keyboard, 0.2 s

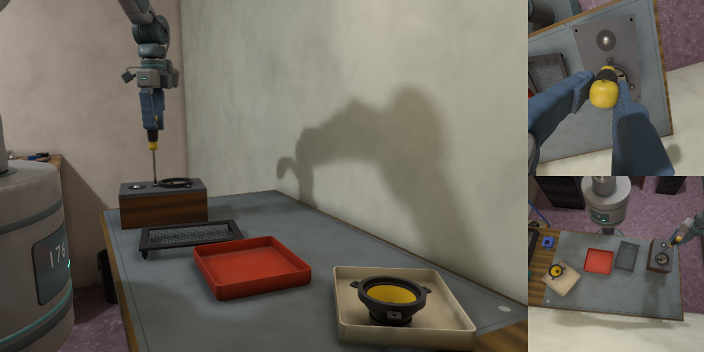R -294 80 1144, 0 100 0, 18 0 98, 30. Base. Camera 1140, 0 19 98, 100 2 0

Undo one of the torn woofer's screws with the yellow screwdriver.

> a8 w1 q25 x30
